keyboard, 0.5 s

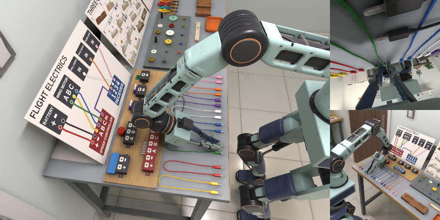R 165 743 376, 84 54 -8, 9 0 100, 16. Base. Camera 764, -1 82 57, 100 1 0

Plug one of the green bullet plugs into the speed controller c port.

> w1 x16
